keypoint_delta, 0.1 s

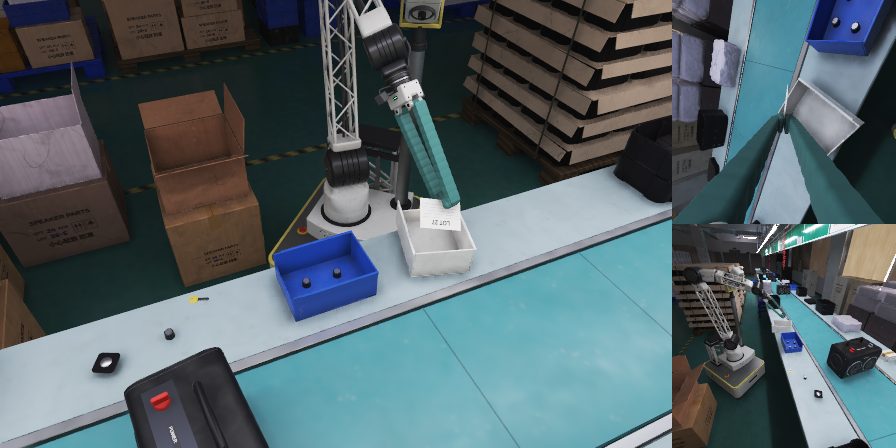R 279 792 974, 39 74 -54, -44 67 60, 1. Camera 972, 0 67 74, 100 1 0

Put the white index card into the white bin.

R500501500498502503502496497
